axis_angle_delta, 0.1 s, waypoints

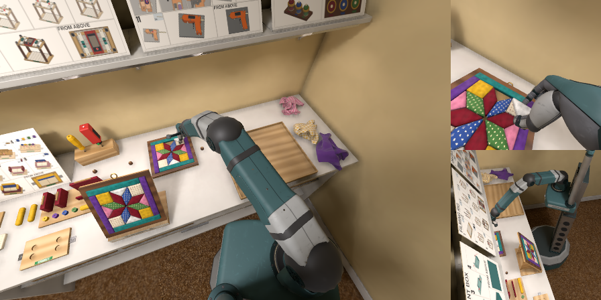R 569 527 77, -11 23 -97, 91 42 -1, 16, tips 15 25 124, 15 68 126, 6 44 68. Base. Head 9 56. Camera 10 184 864, 55 9 -83, 15 -99 0

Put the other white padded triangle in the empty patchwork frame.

position: 0.3 5.6 -1.1; rotation: 0.47 -0.30 -0.83 1.4; gripper: 0.2; thumb: 0.0 0.5 -0.1; index: 0.0 -0.5 -0.1; middle: 0.0 0.0 0.0
base: 0.0 0.0 0.0
head: 0.8 0.0
